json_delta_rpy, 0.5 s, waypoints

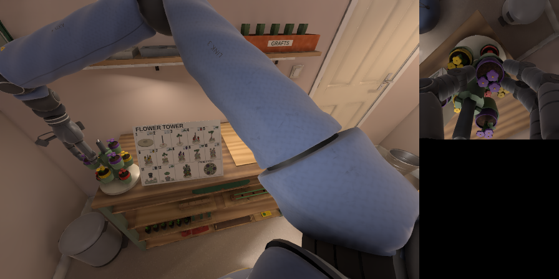R 738 250 199, 1 -1 -100, 81 58 1, 39, tips 0 -32 177, 15 30 178, -15 29 178. Base. Head -25 39. Camera 135 -37 647, 70 -33 -63, -42 -91 0

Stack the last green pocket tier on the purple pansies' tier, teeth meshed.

{"arm": {"position": {"x": -0.1, "y": 0.2, "z": 0.5}, "grip": 0.33, "thumb": {"thumb_x": 0.0, "thumb_y": -4.8, "thumb_z": 0.0}, "index": {"index_x": 0.0, "index_y": 6.3, "index_z": 0.0}, "middle": {"middle_x": 0.0, "middle_y": 6.2, "middle_z": 0.0}}, "head": {"pan": 0.1, "tilt": 0.0}}
